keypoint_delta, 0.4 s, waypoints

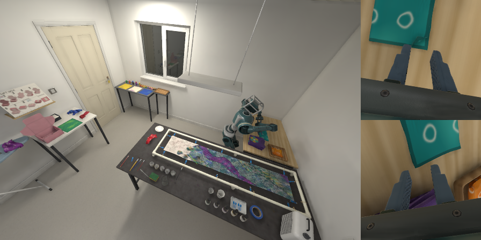R 1344 1336 1288, 52 84 -13, 78 -53 -32, 30. L 1462 1346 1536, 9 82 -57, -87 34 35, 30. Base. Camera 2221, 4 66 75, 100 -6 0

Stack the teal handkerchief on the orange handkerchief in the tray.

R504498499491505508497503499 L509495494488504509494503501
